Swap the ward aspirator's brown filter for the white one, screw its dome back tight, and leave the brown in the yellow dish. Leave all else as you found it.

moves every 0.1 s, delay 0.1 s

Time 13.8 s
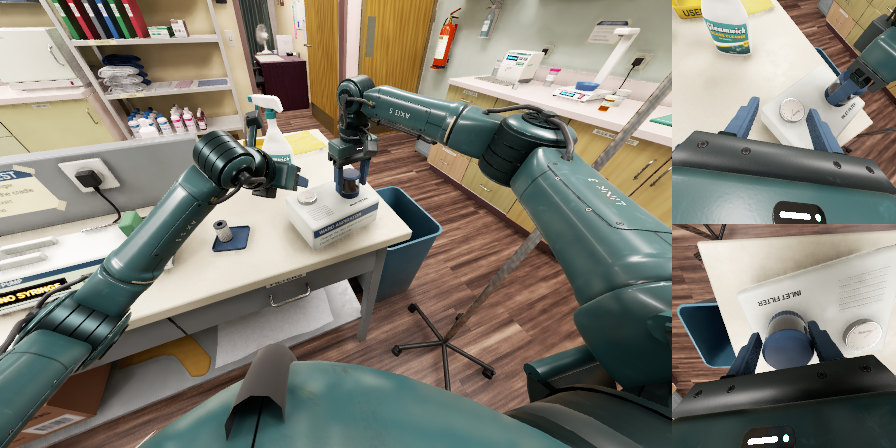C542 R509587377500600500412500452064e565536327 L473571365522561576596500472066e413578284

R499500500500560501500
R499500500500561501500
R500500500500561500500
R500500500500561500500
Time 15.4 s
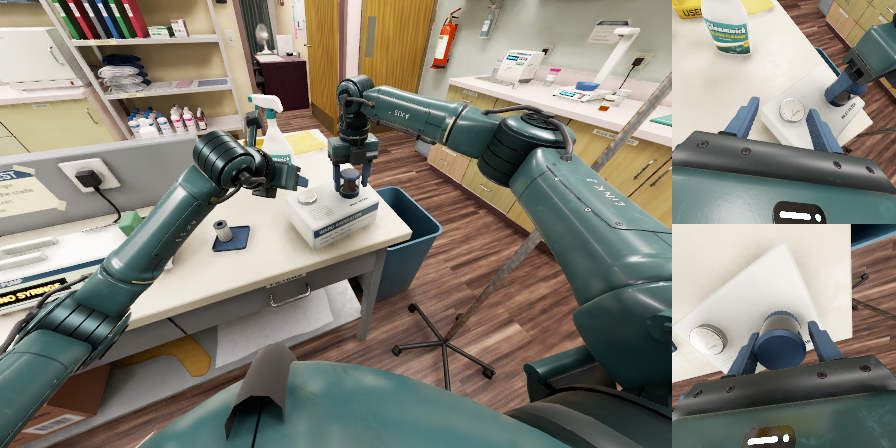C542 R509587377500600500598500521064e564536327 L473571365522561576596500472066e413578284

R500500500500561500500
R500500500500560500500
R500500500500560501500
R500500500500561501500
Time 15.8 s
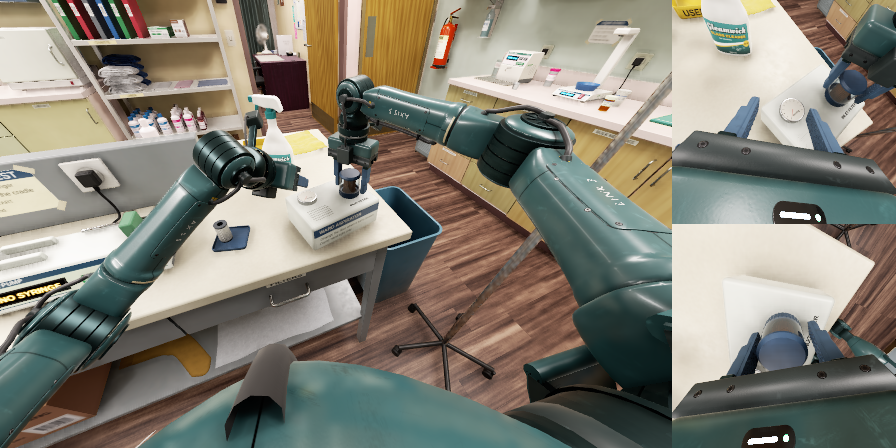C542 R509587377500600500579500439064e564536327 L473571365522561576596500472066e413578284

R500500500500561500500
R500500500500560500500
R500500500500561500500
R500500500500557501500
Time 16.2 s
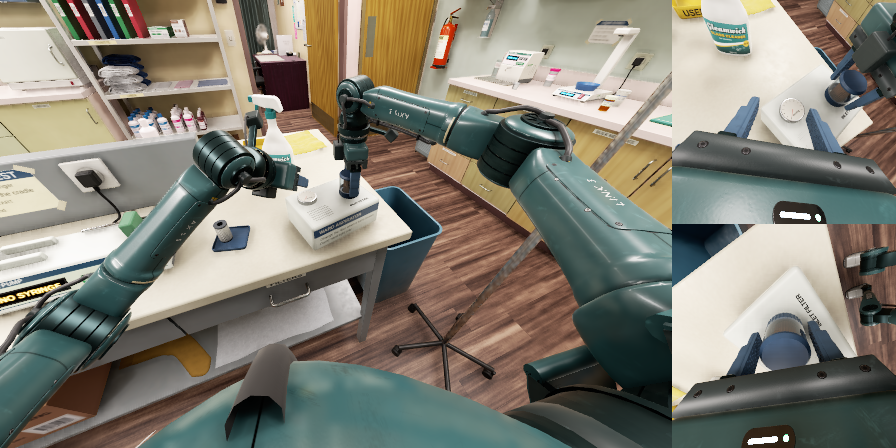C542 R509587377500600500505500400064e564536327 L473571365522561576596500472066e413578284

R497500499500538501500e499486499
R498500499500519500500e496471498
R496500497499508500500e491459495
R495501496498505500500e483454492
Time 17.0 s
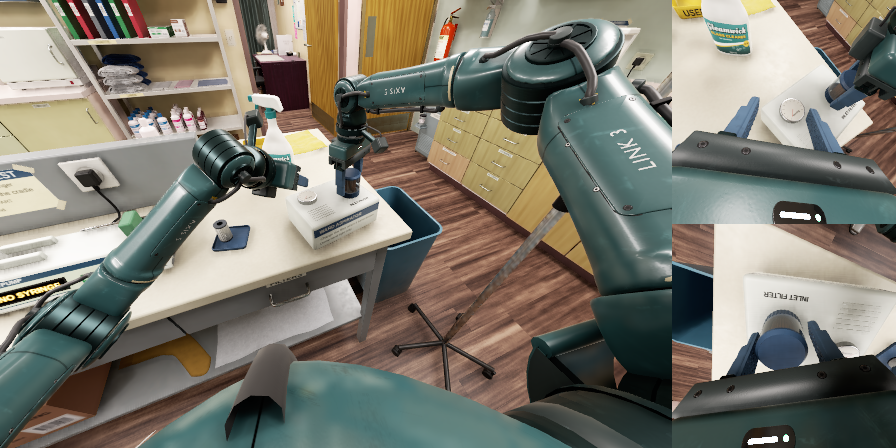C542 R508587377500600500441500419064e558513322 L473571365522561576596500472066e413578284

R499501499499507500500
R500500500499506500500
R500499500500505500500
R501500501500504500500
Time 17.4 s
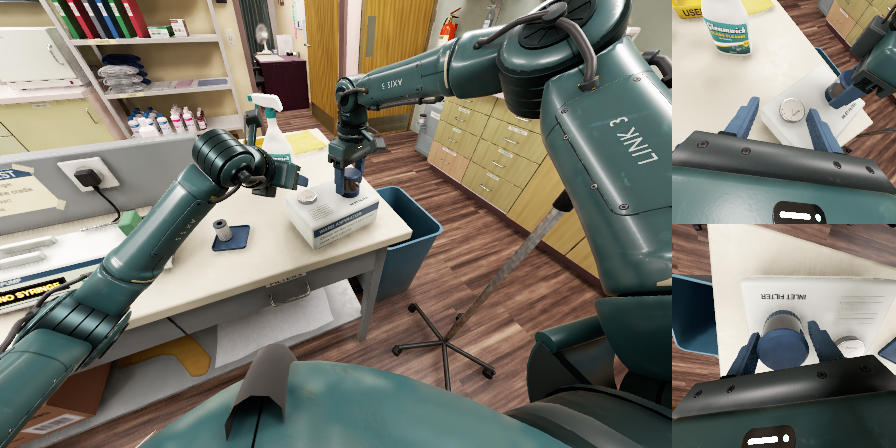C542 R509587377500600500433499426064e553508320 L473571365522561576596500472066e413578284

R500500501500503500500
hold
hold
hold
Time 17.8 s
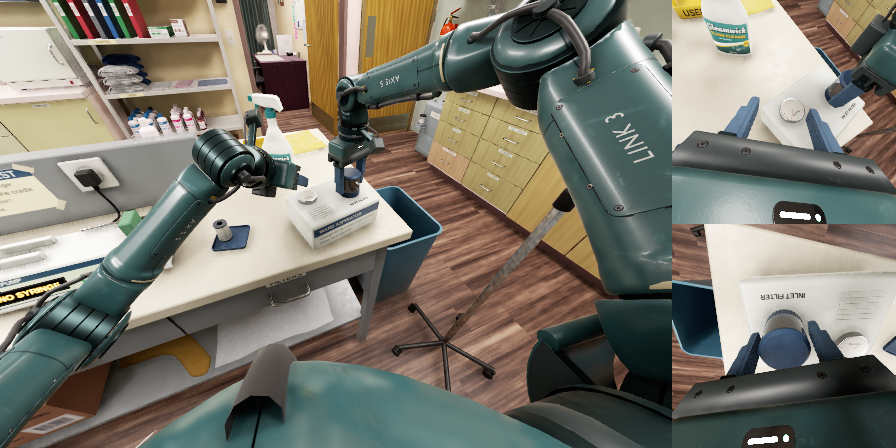C542 R509587377500600500430500429064e551506320 L473571365522561576596500472066e413578284

R499500499500500500494
hold
R500500500500500500494
R500500500500500500494
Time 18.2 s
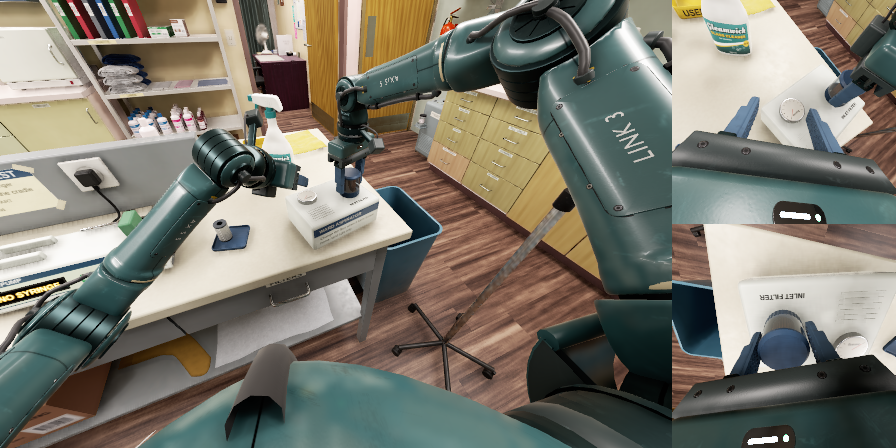C542 R509587377500600500430500429056e551506319 L473571365522561576596500472066e413578284

R500500500500500500494
hold
R500500500500498500494
R500498500500486500494e506504503
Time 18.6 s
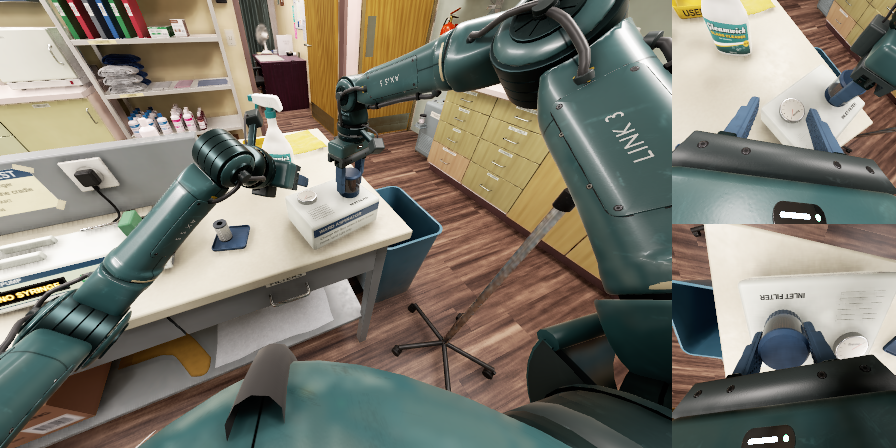C542 R509587377500600500430500428054e551506319 L473571365522561576596500472066e413578284

R501496500500472500500e515512506
R501496500500458500500e521521509
R502495501501448499500e519521508
R502495501501444500500
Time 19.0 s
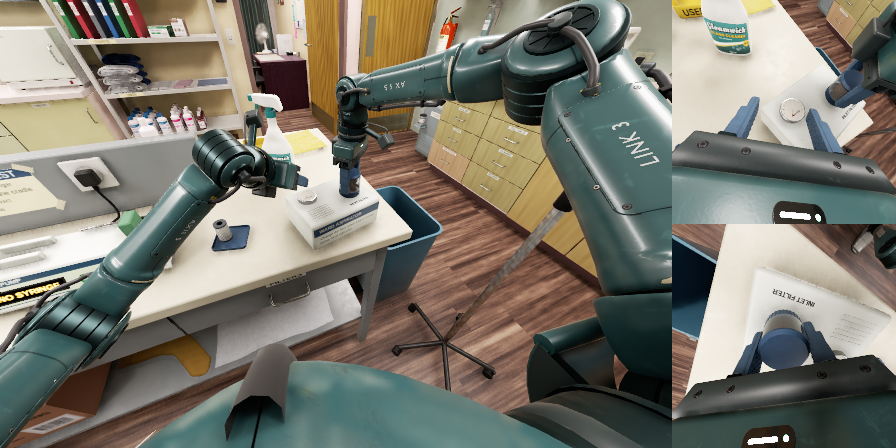C542 R508587377499600499469499405054e556511321 L473571365522562576596500472066e413578283

R502495501501443500500
R502495501501443500500
R502495501501442500500
R502495501502442500500
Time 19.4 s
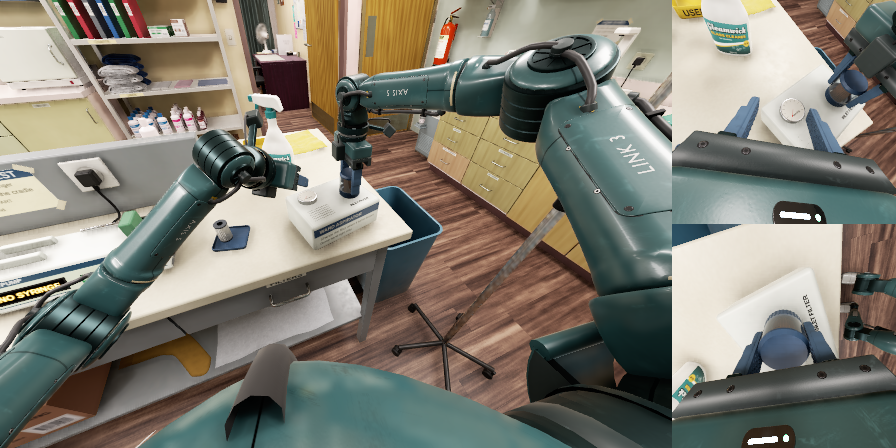C542 R508587377500600499548499412054e560517323 L473571365522562576596500472066e413578283

R502495502502443500500
R502495502502443500500
R502495502502443501500
R502495502501442501500
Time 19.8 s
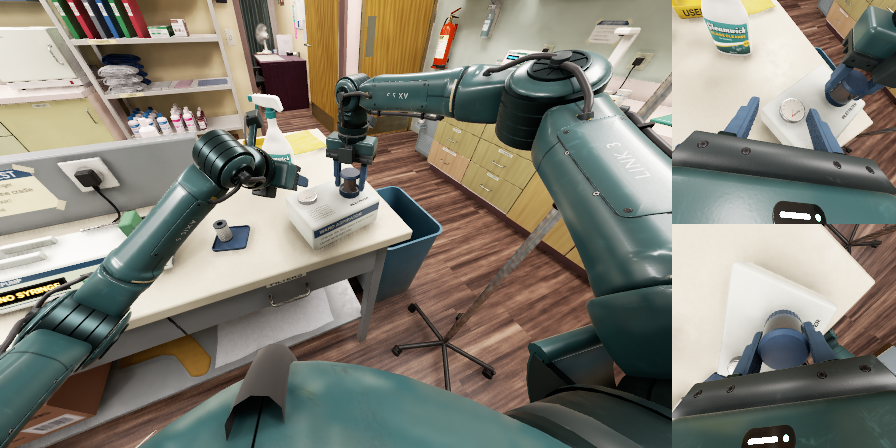C542 R508587377500600499597499476054e561520324 L473571365522562576596500472066e413578283

R502495502501442501500e502500500
R502495502501443501500
R502495501501443501500
R502495501501443501500
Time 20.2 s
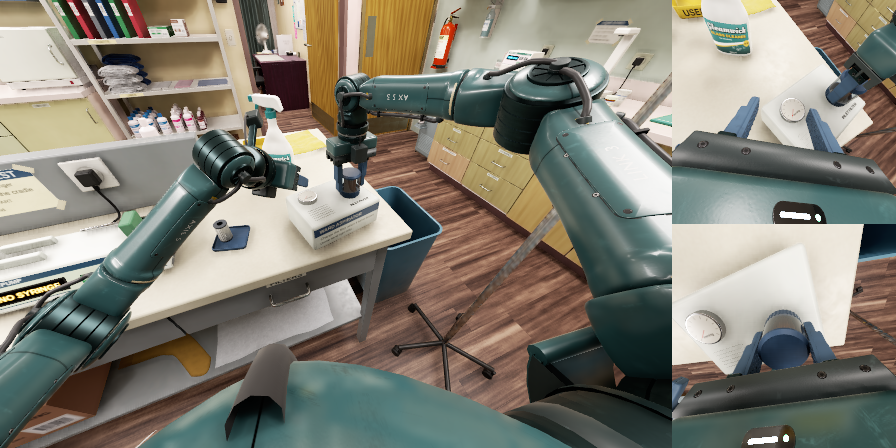C542 R508587377501600499584500555054e561521325 L473571365522562576596500472066e413578284

R502495501501442501500
R502495501500442501500
R502495501500442501500
R502495501500443501500
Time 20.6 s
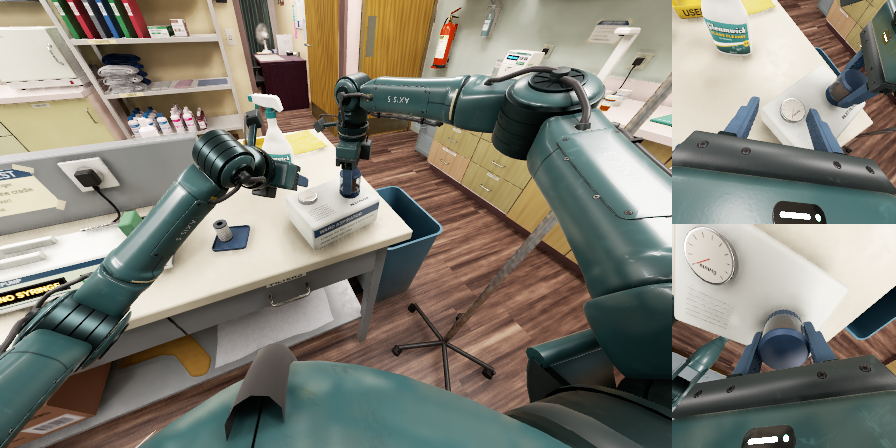C542 R508587377501600500516500599053e563524325 L473571365522562576596500472066e413578283

R502495501500443501500
R502495501500442501500e501499500
R502495501500442501500
R502495501500442501500
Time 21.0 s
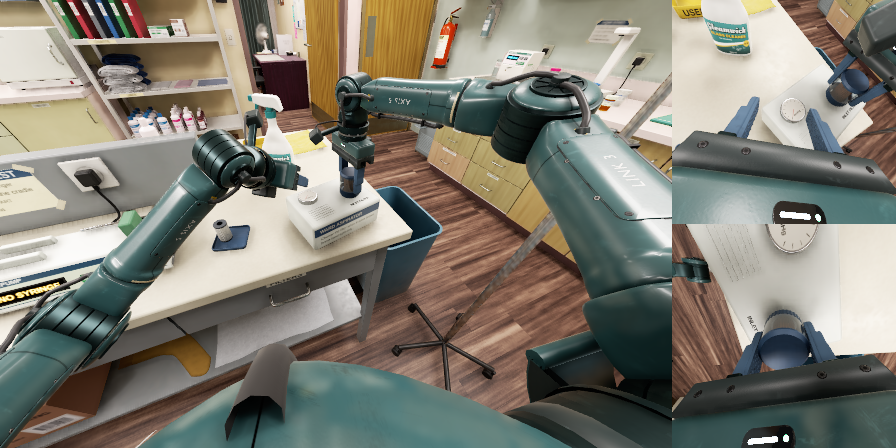C542 R508586377500600500430500572053e563525325 L473571365522562576596500472066e413578284

R502495501500442500500
R502495501500443500500
R502495500500443500500
R502495500500443500500
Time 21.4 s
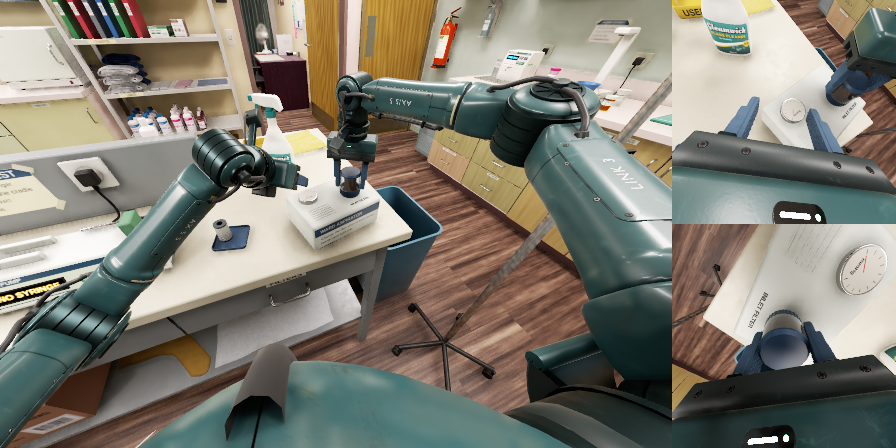C542 R508586377500600500400500508053e564527325 L473571365522562576596500472066e413578284

R502495501500445500500
R502495501500460499500
R502496500500478499500
R501501500500487499500
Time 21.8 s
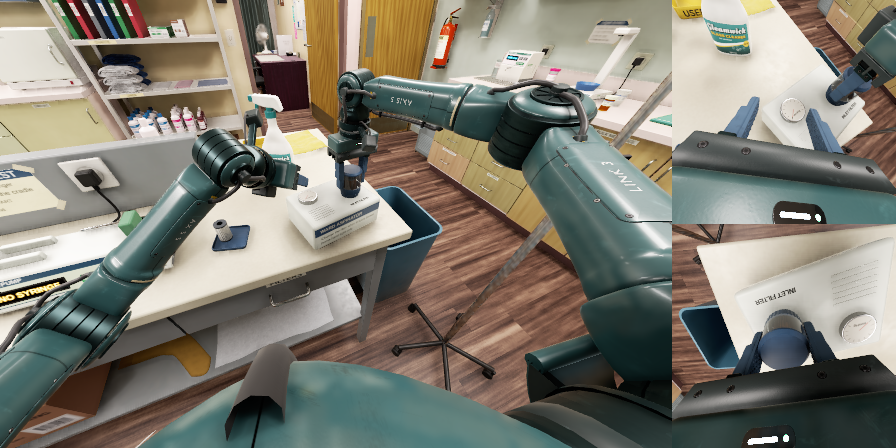C542 R509585378500600500416500446054e564528326 L473571365522561576596500472066e413578284

R499501499500489500500e498497501
R498501498500489500500e499506502
R499501499500491500500e500526504
R502502500e501529504
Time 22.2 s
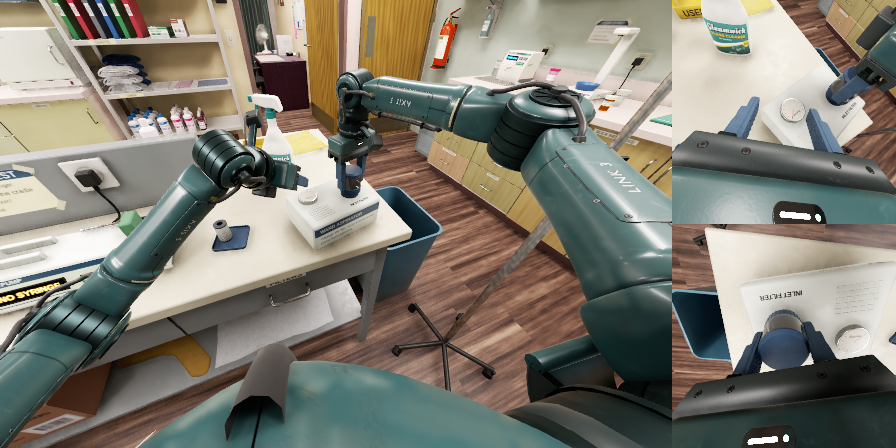C542 R508585377500600500426500432053e564528326 L473571365522561576596500472066e413578284

R503501501e500514502
Re501502500
R502500500500500499500
hold
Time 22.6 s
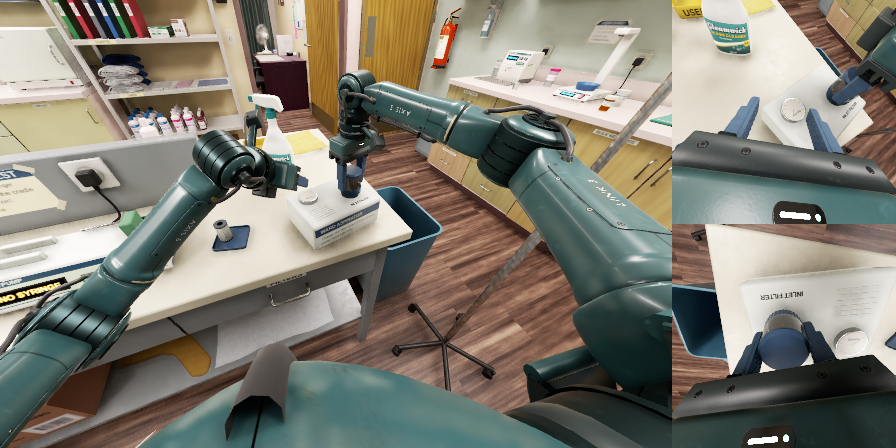C542 R508586377499600500428499431053e565536327 L473571365522561576596500472066e413578284

R502499500500501499500
R502493500500508499500
R501485500500516499500
R500475500500526500500
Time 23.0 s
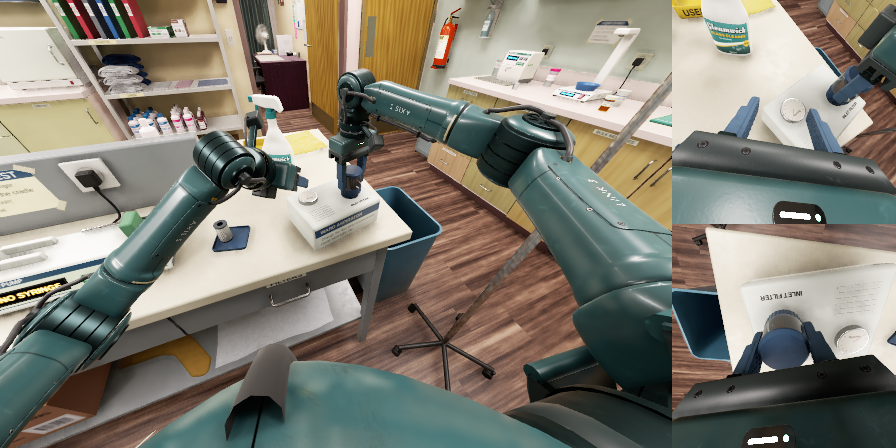C542 R509584377500600500423500436053e564536327 L473572365522562576596500472066e413578283

R497471499500532500500
R498471503500535500500
R501476508499536500500
R504486517499536501500
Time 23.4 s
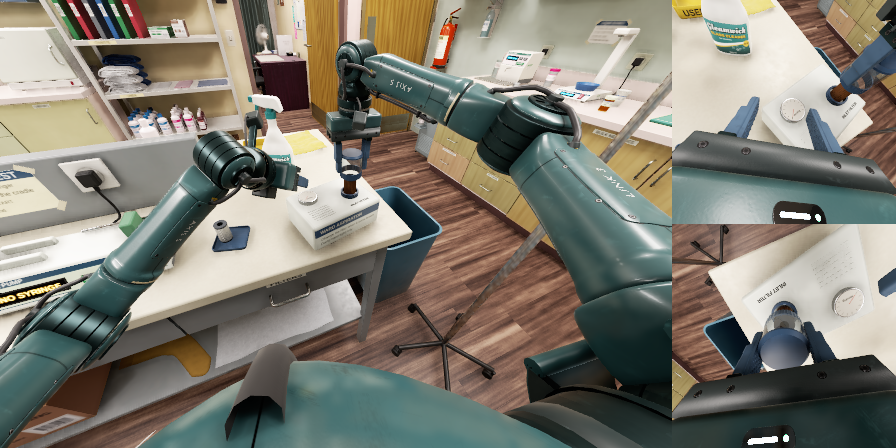C542 R508573378500600500403500476053e562530326 L473571365522561576596500472066e413578284

R505495525500536501500 L501500500500500500493
R506502528500536500500 L509500501500502500500
R506507526500536500500 L520500502500505500500
R504516520500536500500 L532501503500508500500
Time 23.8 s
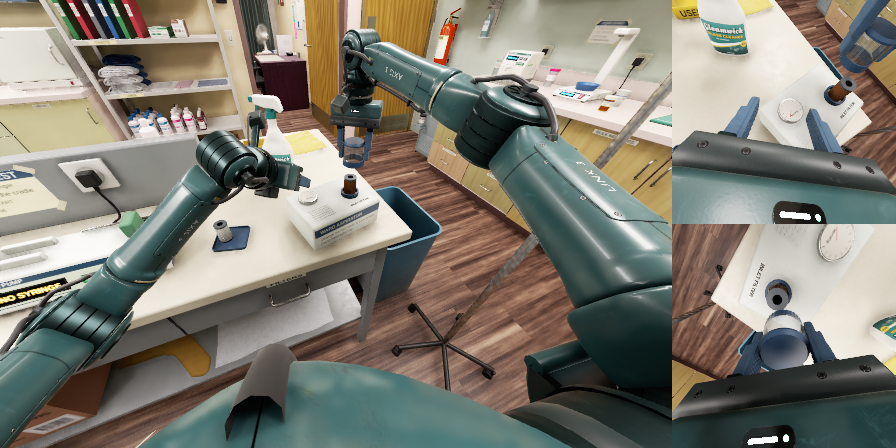C542 R511571390499600499406500534053e550528326 L477572366525562575595500469066e415578285

R503525514500536499500 L541501503500511500500
R502528509500534499500 L546501504500512500500
R501527507500530500500 L546501503500512500500
R501523504500521500500 L538500503500509500500
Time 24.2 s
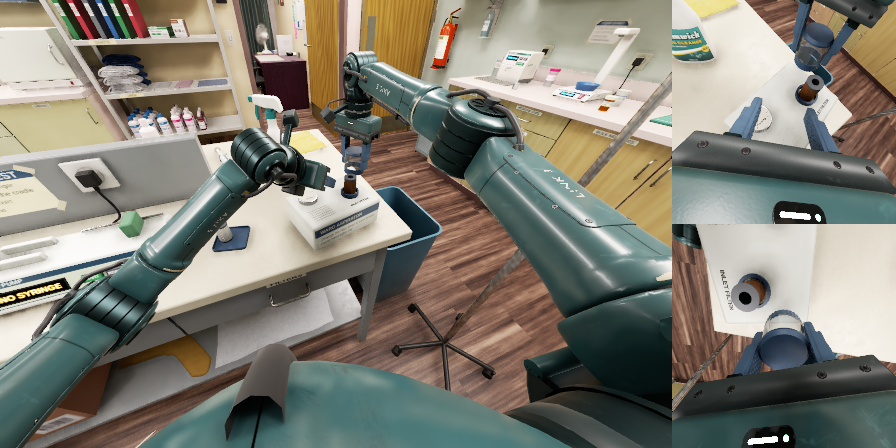C542 R512581394500600500429500571053e545532326 L492572367535562571590500456059e421576288

R500518502500511500500 L528500502500507500500
R500515502 L515500501500504500500
R500515501500501500500
R500511500
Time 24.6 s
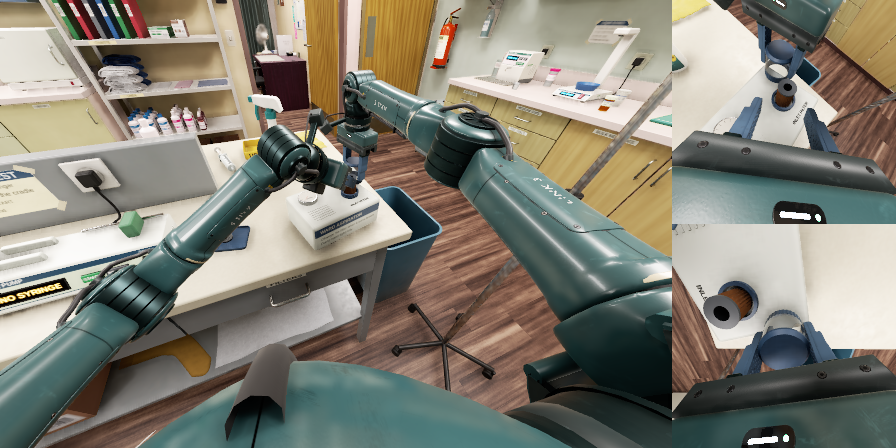C542 R512588395500600500441500580054e544536327 L502572368540562567586500448059e428574291

hold
L500501501
hold
hold
hold
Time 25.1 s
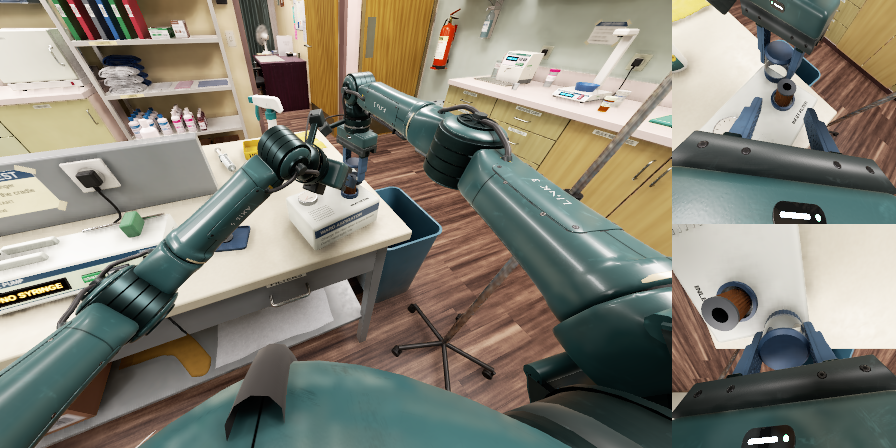C542 R512588395500600501441500581053e544536327 L502572368541562567586500448059e428575291

L500501502
hold
L500501502
hold
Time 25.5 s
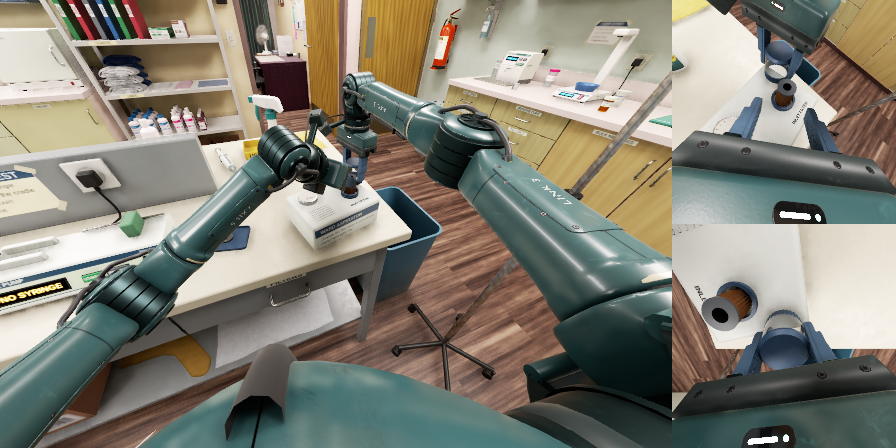C542 R512588395500600500441500581053e544536327 L502572368541562567586500448059e428574291

hold
L506507510
L512514519
L516519526
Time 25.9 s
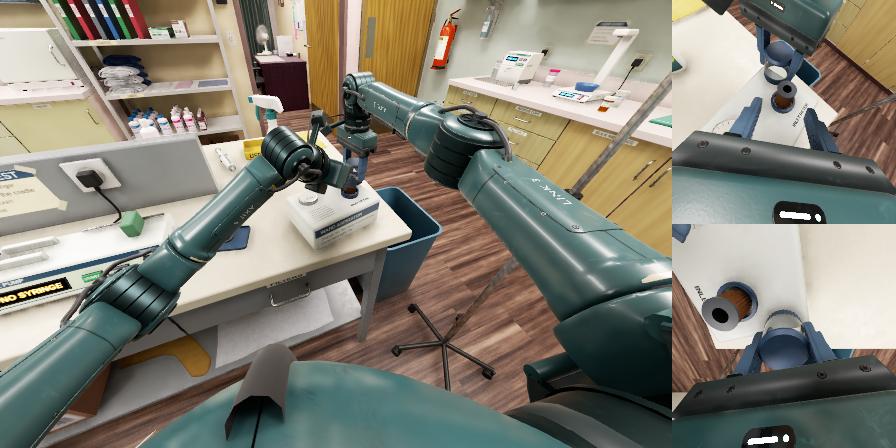C542 R512588395500600501441500581053e544536327 L503574371541562567586500448059e429574292

L517520528
L516518525
L513515520
L507509512
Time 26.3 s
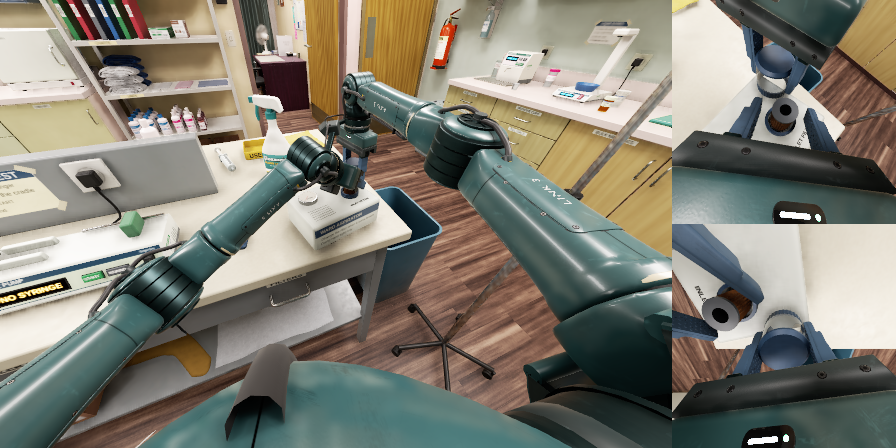C542 R512588395500600500441500581053e544536327 L510581381541562567586500449059e438573294

hold
hold
L500501501
L500501501500501500500
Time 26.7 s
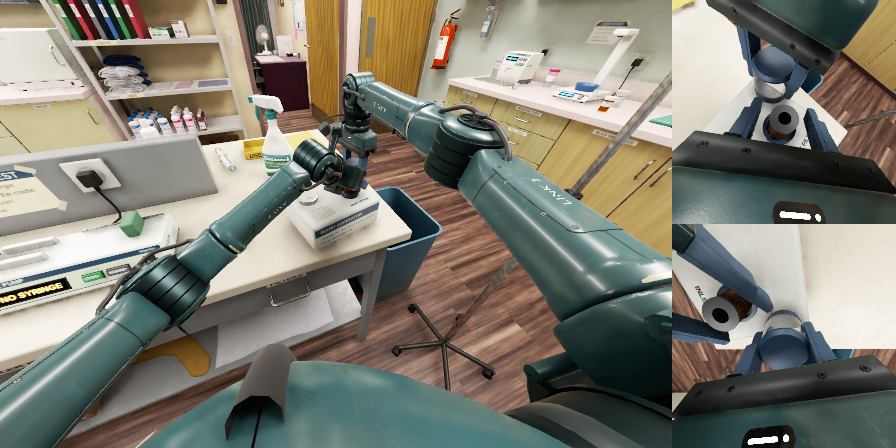C542 R512588395500600500441500581053e544536327 L511582383541562568586500449059e440572294

L500501502
L499501502500500500500
L499501502
hold
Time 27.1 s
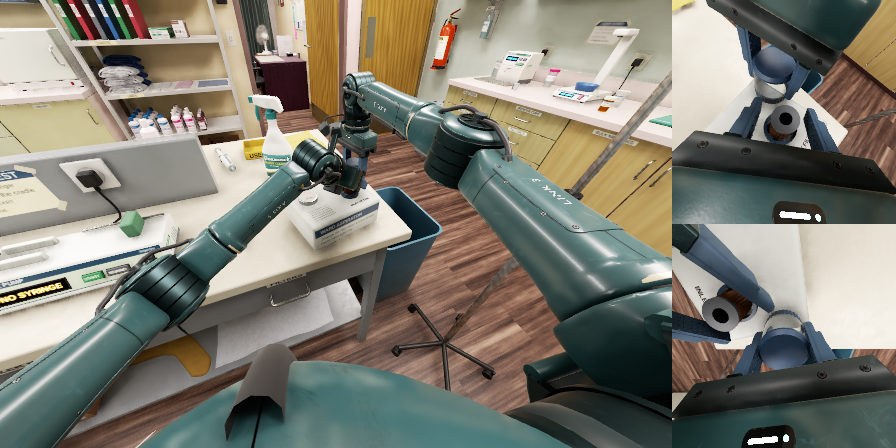C542 R512588395500600500441500581053e544536327 L511582383541561568585500448059e440572294

L500501501500500500493
L500501501
L500501501500500500493
L500501501499500500493
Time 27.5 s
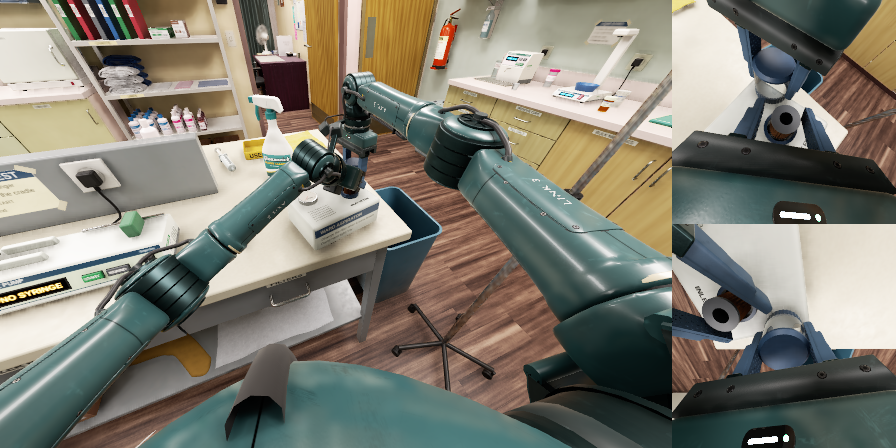C542 R512588395500600500441500581053e544536327 L511582383541561568585500448051e440572294

hold
L500501501500500500493
hold
L500501501500500500493
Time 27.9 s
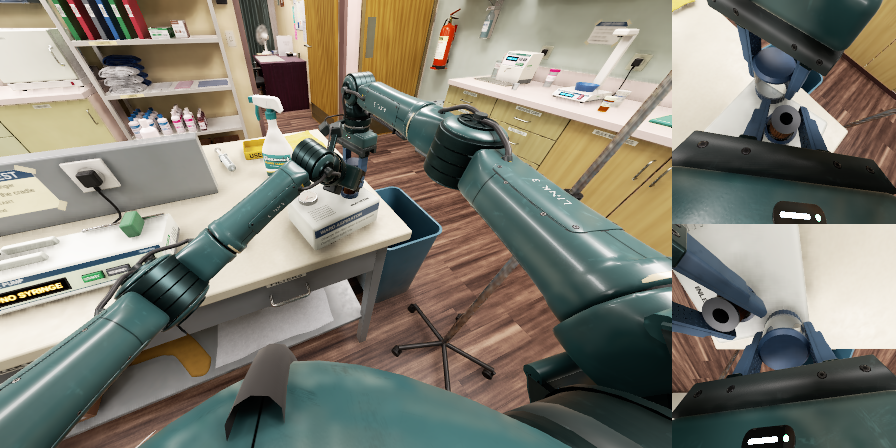C542 R512588395500600500441500581053e544536327 L511583383541561567585500448038e440572294

hold
L499501502500500500493
hold
L499501502500500500493
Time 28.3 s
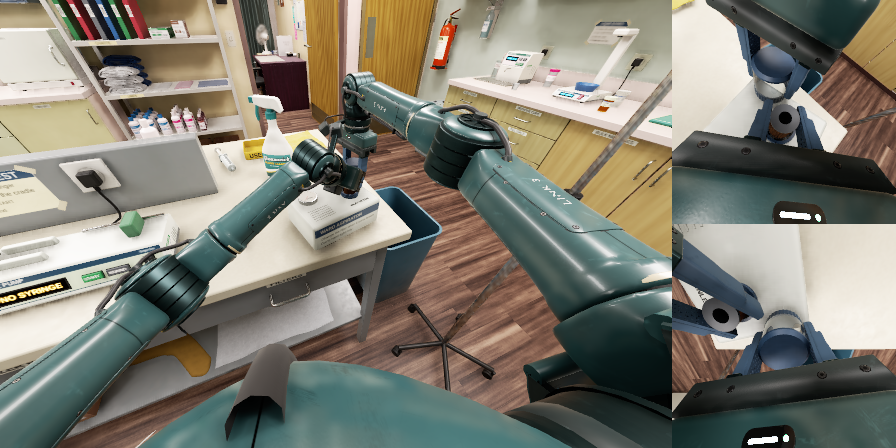C542 R512588395500600500441500581053e544536327 L511583383541561567585500448031e440572294

L499500502500500500504
L499493502
L499486502
L499478502
L499470502
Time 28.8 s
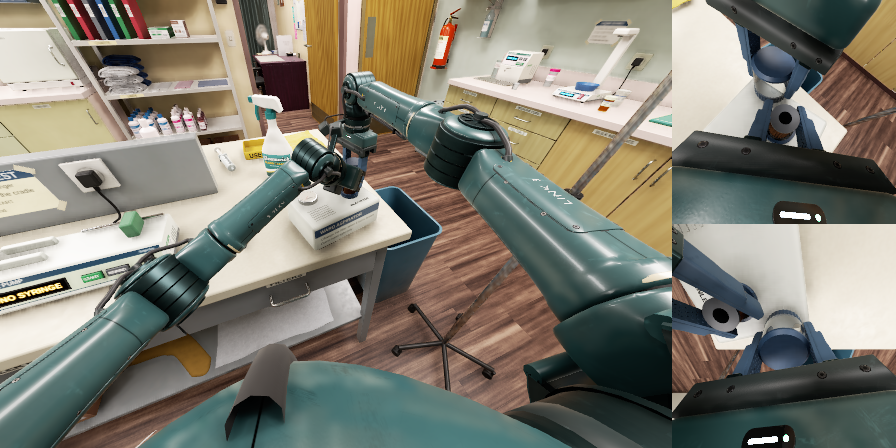C542 R511588395500600500441500581053e544536327 L511582382541562567585499448031e440571294

L498459501e494477509
L496454498
L486460491
L474474484
